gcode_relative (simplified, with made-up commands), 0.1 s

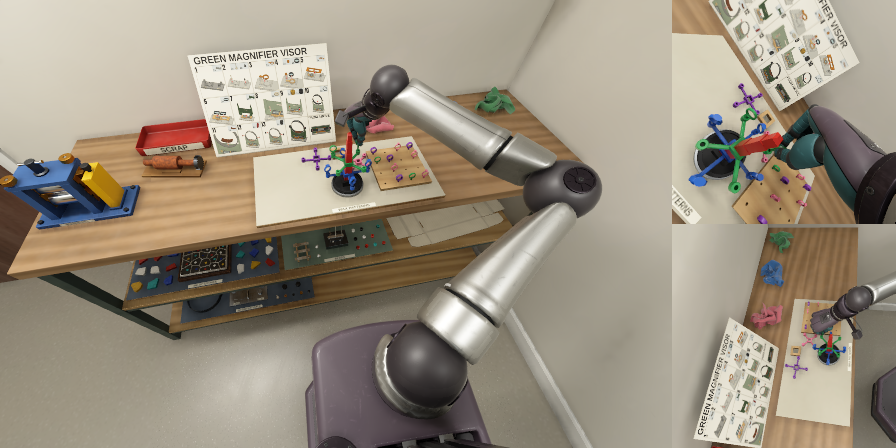R 635 -2 150, 6 -15 -99, 91 41 -1, 0, tips 14 38 125, 17 47 124, 6 45 63, -10 43 56, -22 42 51. Base. Camera 14 143 643, 57 -8 -82, -13 -99 0

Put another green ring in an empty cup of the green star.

G91 G1 X-0.6 Y-0.4 Z-1.5 A0.0 B0.0 C0.0 S0.4
